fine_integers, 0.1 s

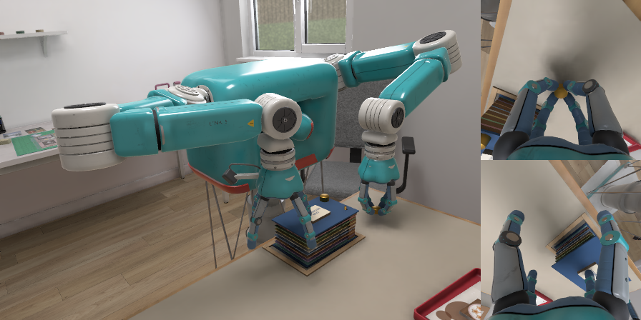R 354 -262 950, 0 1 -100, -2 100 1, 126, tips 0 -73 123, 72 0 123, 0 73 123, -72 0 123. L 389 -4 900, 1 0 -100, 21 98 0, 15, tips 0 14 122, 14 0 122, 0 -14 122, -14 0 122. Base. Camera 780 -653 1308, -76 55 -36, 61 79 -8
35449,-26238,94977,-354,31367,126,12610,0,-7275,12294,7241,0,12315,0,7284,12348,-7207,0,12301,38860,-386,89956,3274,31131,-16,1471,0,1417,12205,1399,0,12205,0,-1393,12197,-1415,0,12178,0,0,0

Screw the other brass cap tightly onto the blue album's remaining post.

35416,-26218,94767,-349,31400,-60,12610,0,-7264,12251,7321,0,12260,0,6994,12474,-7244,0,12287,38865,-414,89987,3282,31138,-14,7,0,524,11713,35,0,11457,0,-45,11490,-123,0,11500,20,3,-6
